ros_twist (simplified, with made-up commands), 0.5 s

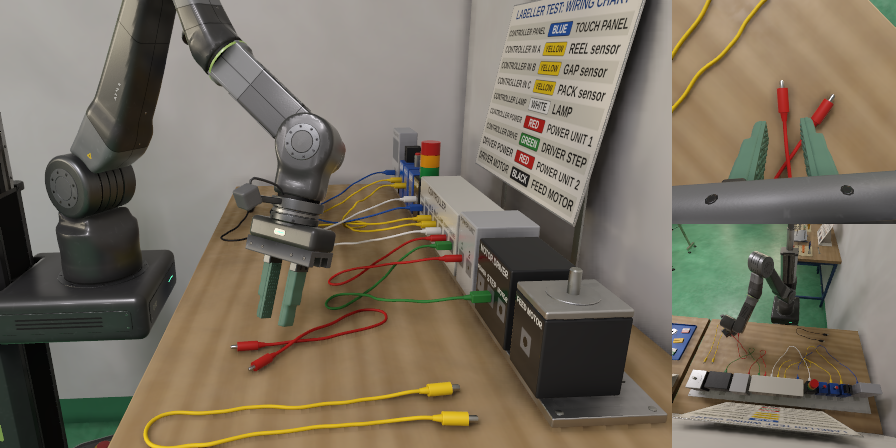R 417 -375 915, -22 -25 -94, -75 66 0, 28. Base. Camera 455 -1025 1242, 6 95 -30, 100 -7 -1

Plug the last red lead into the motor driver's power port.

twist: {linear: {x: -0.009, y: -0.010, z: -0.010}, angular: {x: -0.01, y: 0.00, z: -0.09}}
gripper: {position: 0.028}
cmd_vel: {linear: {x: 0.000, y: 0.000}, angular: {z: 0.000}}
